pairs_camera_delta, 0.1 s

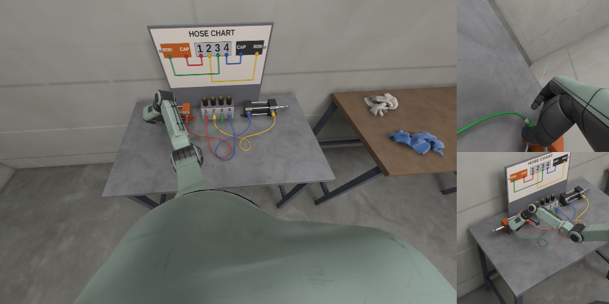R -421 -182 923, -3 17 99, -100 6 -4, 26, tips 19 25 148, 20 88 150, 8 52 89, -14 48 80. Base. Head -20 57. Camera 751, 0 -54 -84

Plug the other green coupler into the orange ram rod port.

position x=+9 y=+3 z=-32 rotation rx=-0.8 ry=-0.8 rz=+1.7 grip=-1 thumb thumb_x=+0 thumb_y=+0 thumb_z=+0 index index_x=+0 index_y=+0 index_z=+0 middle middle_x=+0 middle_y=+0 middle_z=+0 ring ring_x=+0 ring_y=+0 ring_z=-1 | base forward=+0 left=+0 turn_left=+0.0
